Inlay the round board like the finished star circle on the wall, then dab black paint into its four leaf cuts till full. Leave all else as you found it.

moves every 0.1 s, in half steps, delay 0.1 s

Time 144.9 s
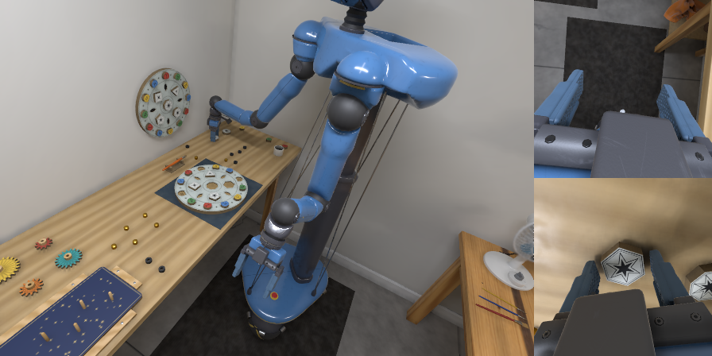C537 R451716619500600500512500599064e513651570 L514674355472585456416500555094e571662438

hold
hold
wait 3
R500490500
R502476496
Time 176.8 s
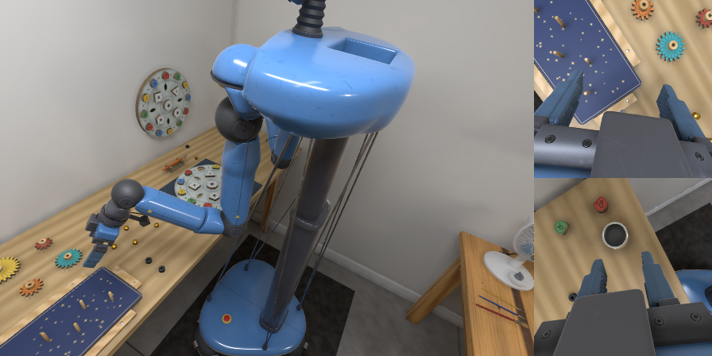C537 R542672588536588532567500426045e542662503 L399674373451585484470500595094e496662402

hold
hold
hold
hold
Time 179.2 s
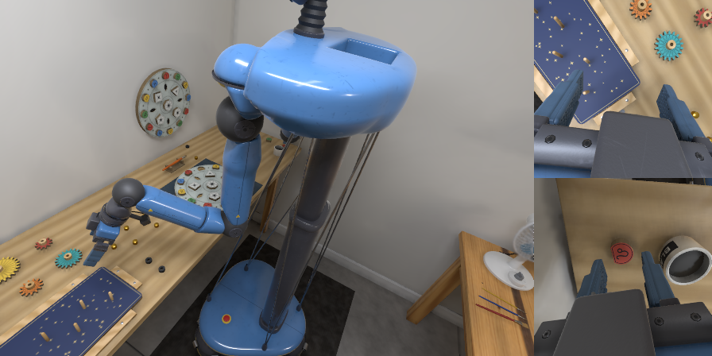C537 R561708621500600500475499403045e551650542 L399674373450585484470500595094e496662402

R498516500
hold
R500502500
hold
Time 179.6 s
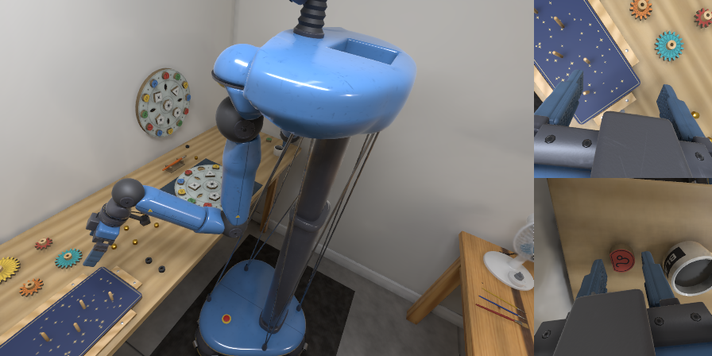C537 R561712621500600500475500403045e551650542 L399674373450585484470500595094e496662402

hold
R500508500
R500514500
R502518502500502500500
R502520502
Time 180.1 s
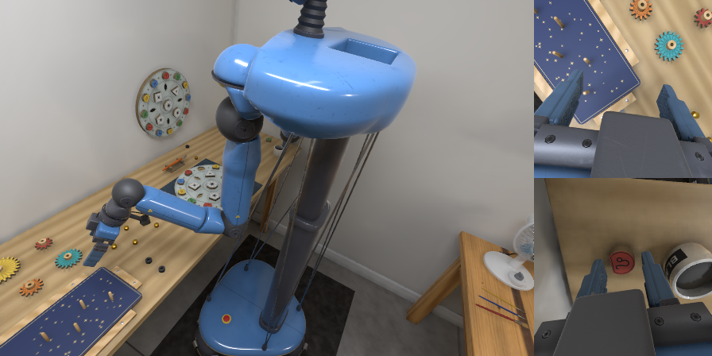C537 R561713621500600500475500403045e551650542 L399674373450585484470500595094e496662402

R500518500
R500512500
hold
hold
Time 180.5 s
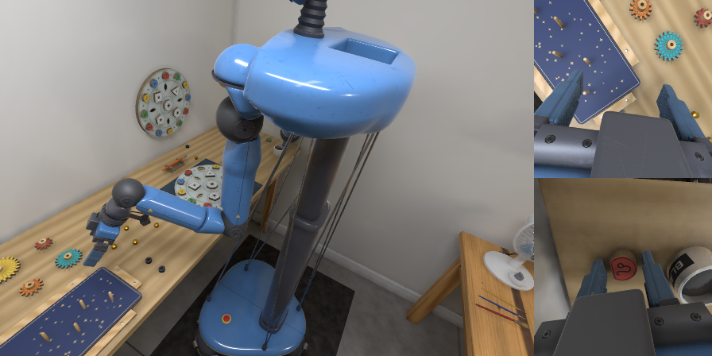C537 R561716621500600500474500403045e551650542 L399674373450585484470500595094e496662402

R500502500500500500471
hold
hold
hold
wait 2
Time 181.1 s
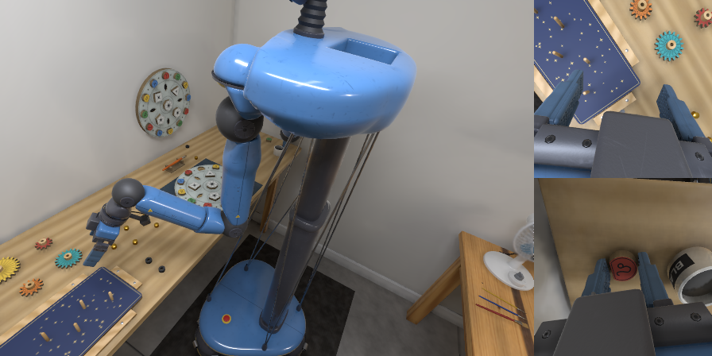C537 R561716621500600500474500403030e551650542 L399674373450585484470500595094e496662402

hold
hold
R500490498
R500476498
R500460500
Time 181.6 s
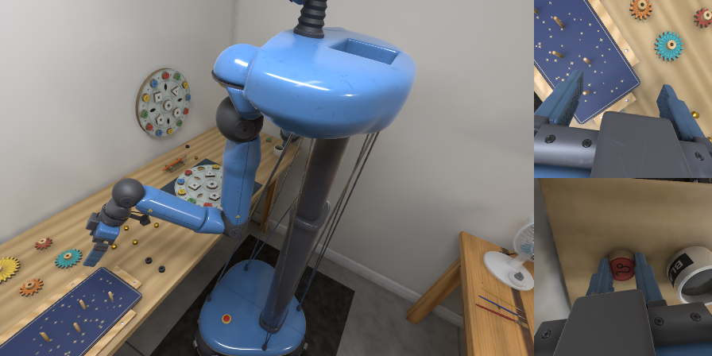C537 R561715621500600500474500403029e551650542 L399674373450585484470500595094e496662402

R500446500
R498442498500498500500
R492446492498494500500
R476462478498482500500
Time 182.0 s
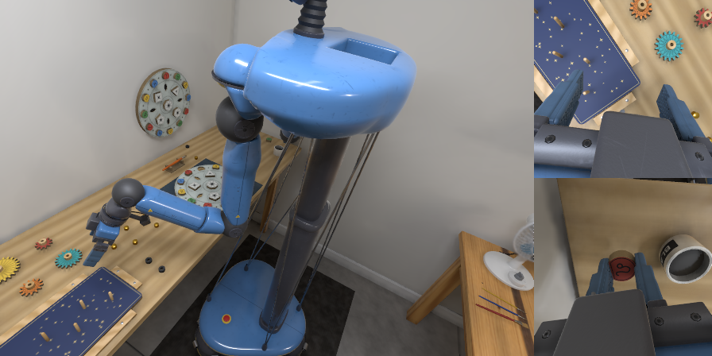C537 R561704621500600501475500403029e551650541 L399674373450585484470500595094e496662402

R461478463500470500500
R441492441500454500500
R423500423500440500500
R414504411498430500500
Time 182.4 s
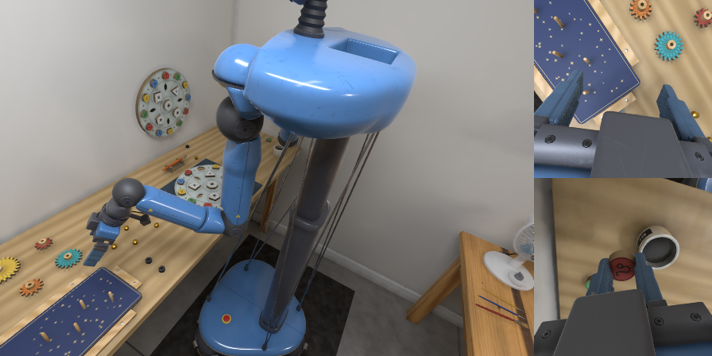C537 R553698613500600500497500400029e547654534 L399674373450585484470500595094e496662402

R412502404498426500500
R414502401498426500500
R418504399498426502500
R422504397498424502500
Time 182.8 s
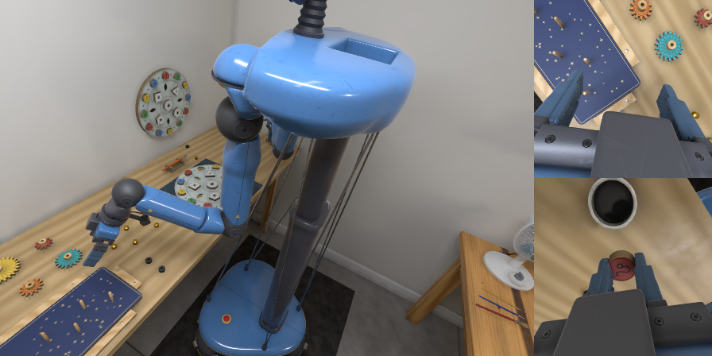C537 R533698592501600500550500413029e542660516 L399674373450585484470500595094e496662402

R426504395498424502500
R430504391498424500500
R436504389500424500500
R440504385500424502500
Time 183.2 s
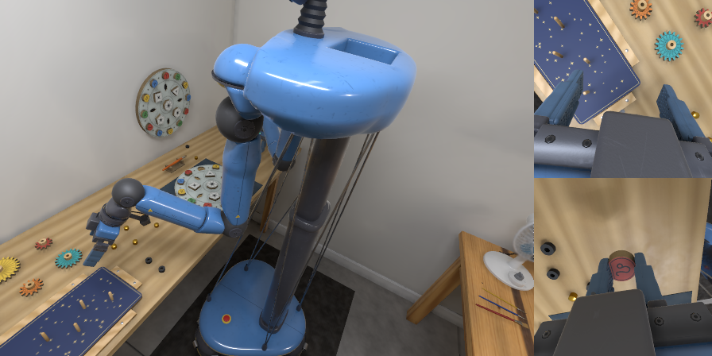C537 R517698569501600500589499454029e544662498 L399674373450585484470500595094e496662402

R444504383498426502500
R450504383498426502500
R454506385498428502500
R460516397498434500500
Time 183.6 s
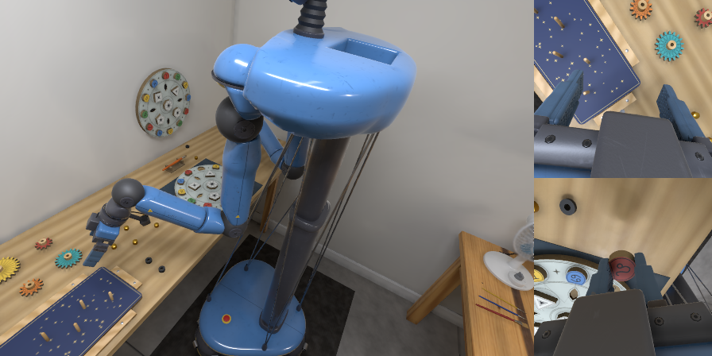C537 R505698544500600501600500509029e554661485 L399674373450585484470500595094e496662402

R465528413498444500500
R477538438498462502500
R487542462498478502500
R492536482498488500500
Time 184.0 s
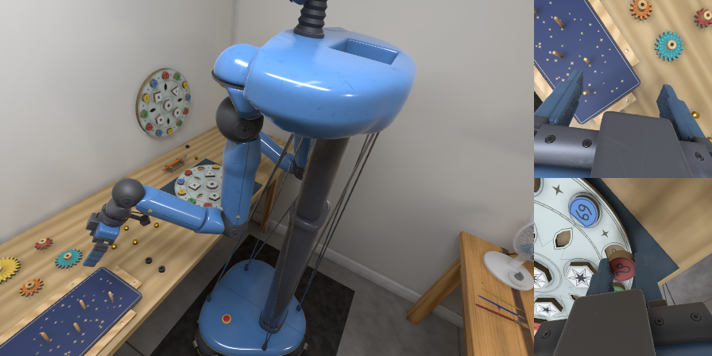C537 R498702525500600501587499548029e564659484 L399674373450585484470500595094e496662402

R496526494
R498516500
hold
hold
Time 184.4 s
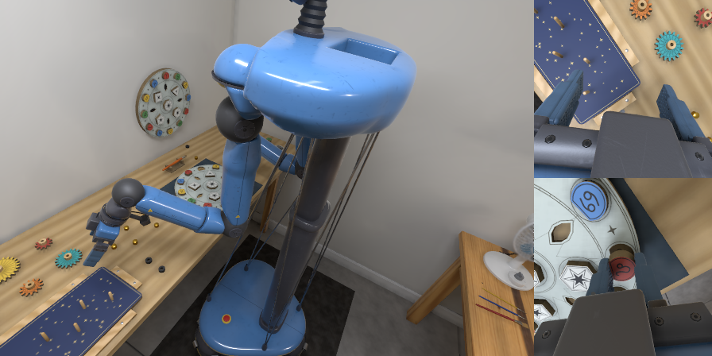C537 R497708523500600500585500553029e566659484 L399674373450585484470500595094e496662402

hold
R500506500
R500512500500502500500
R500516500
R500516500
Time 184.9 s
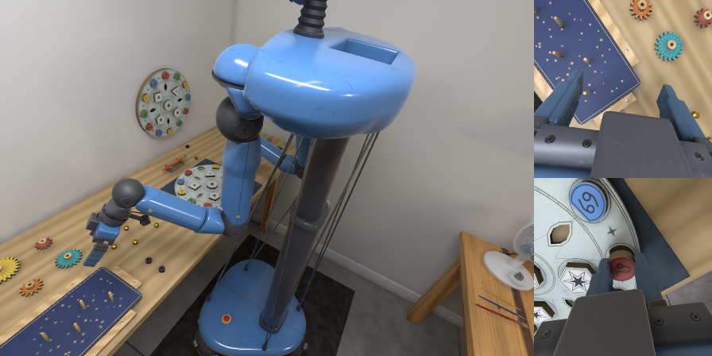C537 R497709523500600500585500552029e566659484 L399674373450585484470500595094e496662402

R500516500
R500514500
R500510500
R500508500
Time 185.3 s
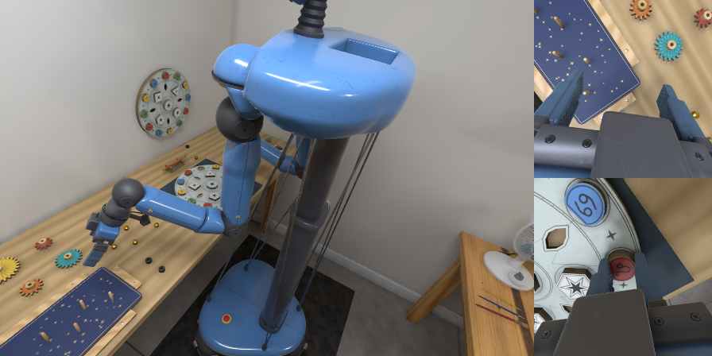C537 R497712523500600500585500552029e566659484 L399674373450585484470500595094e496662402

R500506500
hold
hold
R500504500500500500517
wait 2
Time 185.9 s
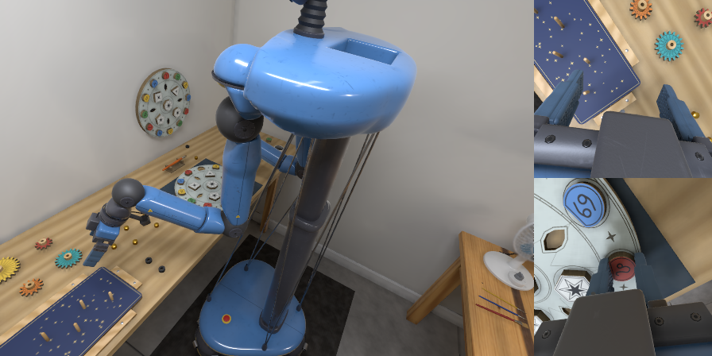C537 R497713523500600500585500552029e566659484 L399674373450585484470500595094e496662402

hold
hold
hold
R500496500
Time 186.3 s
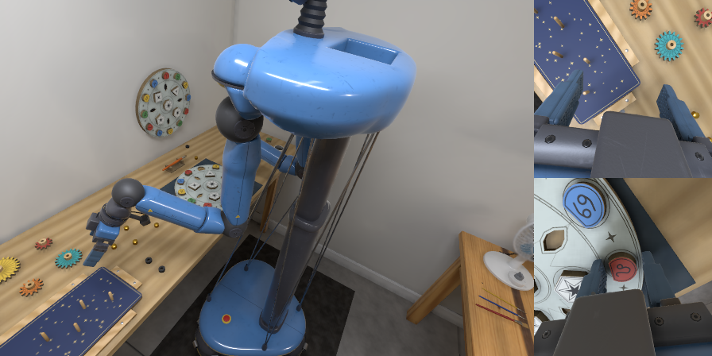C537 R496713523500600500585500552046e566659484 L399674373450585484470500595094e496662402

R502486500
R504478508500504500500
R506476520500512500500
R513482540500522500500
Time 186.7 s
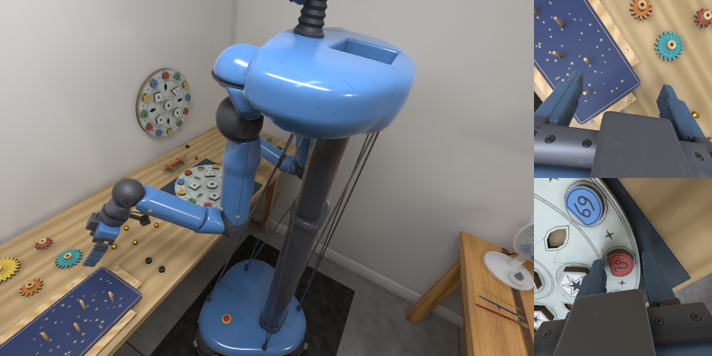C537 R497710524500600500586500551046e566659484 L399674373450585484470500595094e496662402

R521492564500536500500
R529498588500550500500
R536502609500558500500
R542504621500564498500
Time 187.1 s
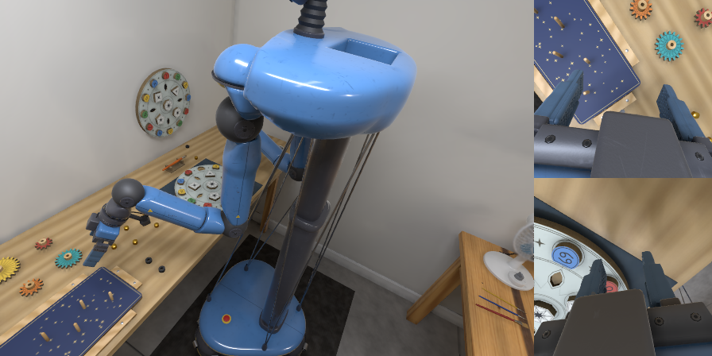C537 R501707537500600499596501527046e558660482 L399674373450585484470500595094e496662402

R542504625502568498500
R542502625502568498500
R542502625502568498500
R544502625502568498500
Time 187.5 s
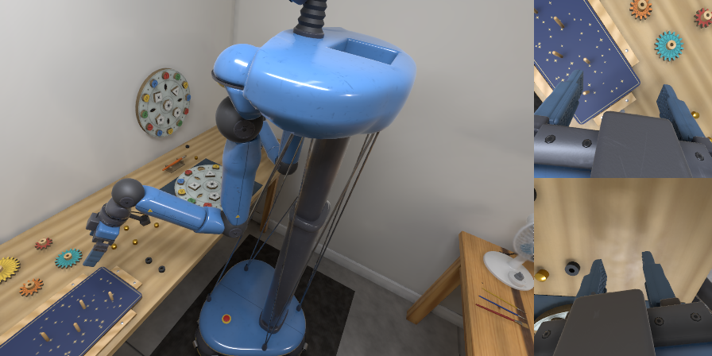C537 R512707567500600499596500471046e546662493 L399674373450585484470500595094e496662402

R542502625502568498500
R542502625502568500500
R542502625502568500500
R542504625500568498500
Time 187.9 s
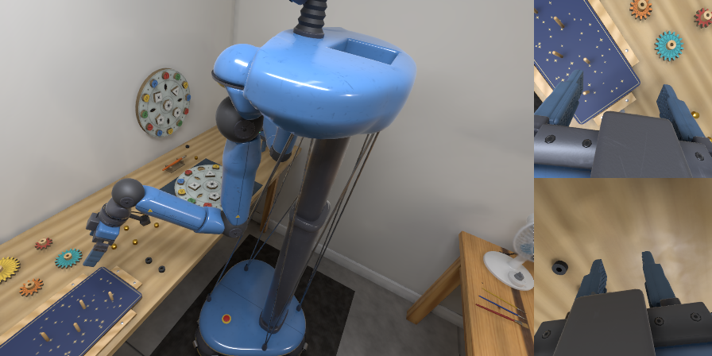C537 R520707590500600499574500432046e540661514 L399674373450585484470500595094e496662402

R540506627502568498500
R540508623502568500500
R538512617502564500500
R532514601502554498500
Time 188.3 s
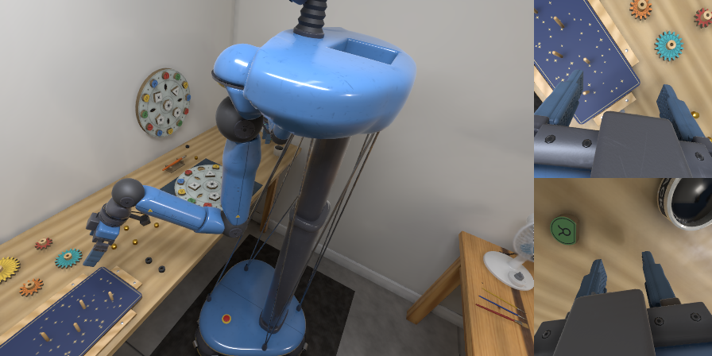C537 R531708620499600499525499403046e539652538 L399674373450585484470500595094e496662402

R525514578502542498500
R515512552502530500500
R506510528502516500500
R502506512502506500500
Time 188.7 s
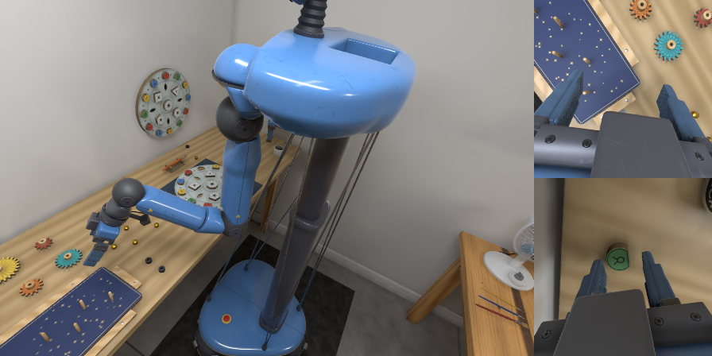C537 R536711635500600499498499400046e541640556 L399674373450585484470500595094e496662402

R500504504
R500502502
hold
hold
R500508500500502500500
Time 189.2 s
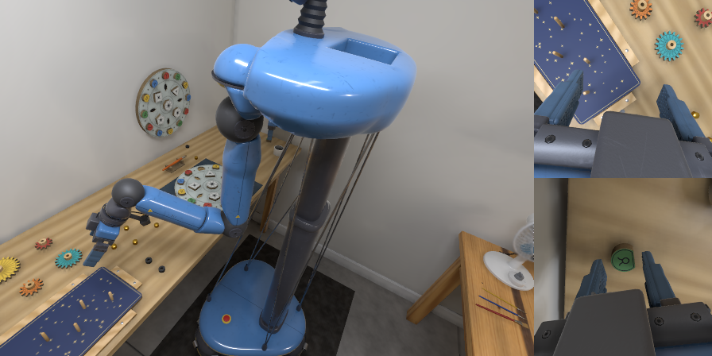C537 R536711636500600500495500400046e541638558 L399674373450585484470500595094e496662402

R500514500500506500500
R500518502500506500500
R500520502500504500500
R500518500
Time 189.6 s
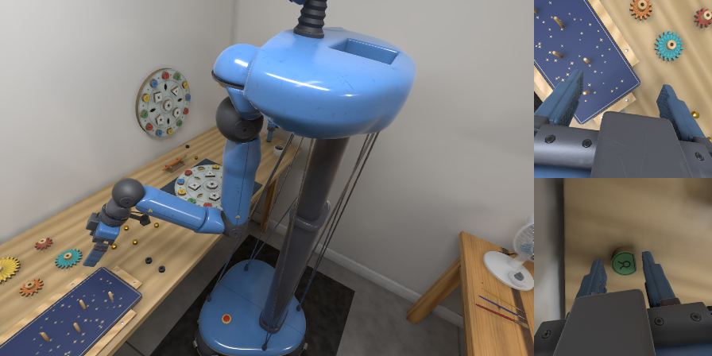C537 R536714636500600500492500400046e541637559 L399674373450585484470500595094e496662402

R500514500
hold
hold
R500500500500500500470
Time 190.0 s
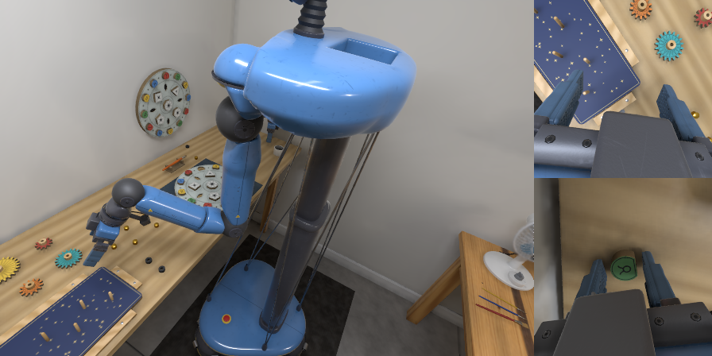C537 R536716636500600500491500400046e541636560 L399674373450585484470500595094e496662402

R500502500
hold
hold
hold
hold
